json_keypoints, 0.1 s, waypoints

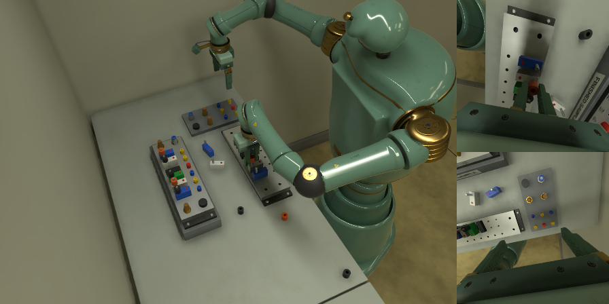R 463 -361 1032, 0 0 -100, 11 -99 0, 110. L 453 -59 901, 0 0 -100, 99 11 0, 20. Camera 722 759 1920, -15 -64 -75, -96 28 -5
{"right": {"points": [463.0, -361.3, 1152.3, 455.6, -296.7, 1032.3, 470.3, -425.9, 1032.3]}, "left": {"points": [452.9, -58.4, 1021.2, 472.5, -56.3, 901.1, 433.2, -60.8, 901.2]}}

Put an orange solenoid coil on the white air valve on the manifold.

{"right": {"points": [462.3, -361.0, 1152.0, 455.2, -296.3, 1032.0, 469.7, -425.5, 1032.0]}, "left": {"points": [453.6, -58.7, 1014.8, 463.3, -57.6, 894.8, 443.4, -60.2, 894.9]}}
